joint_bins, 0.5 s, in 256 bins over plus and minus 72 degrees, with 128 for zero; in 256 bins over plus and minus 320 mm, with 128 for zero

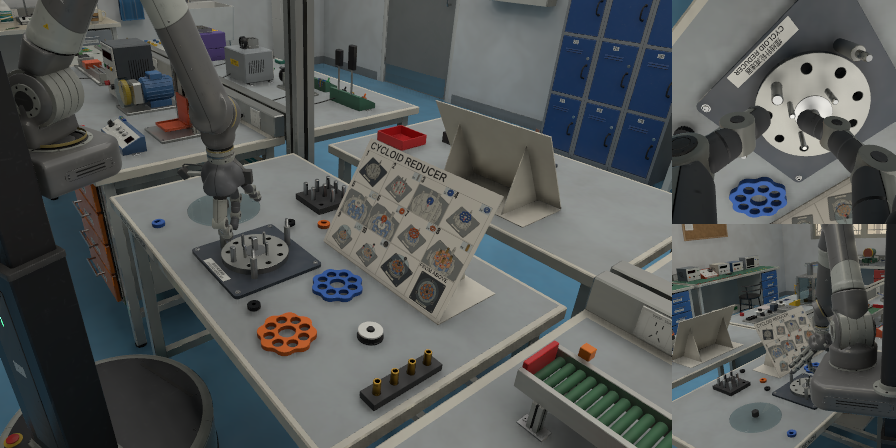R joints 68 25 4 135 0 22 -100, 243 -328 120, 7 1 -100, 90 43 7, 23, tips 0 -24 176, 30 124 157, 0 22 178, -30 124 157. Torso joints 833. Base. Camera -510 -1119 722, 73 48 -48, 56 -83 2

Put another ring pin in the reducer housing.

102 131 126 118 126 135 152 40 128 128 128 128 128 128 128 128 128 128 128 128 128 128 128 128
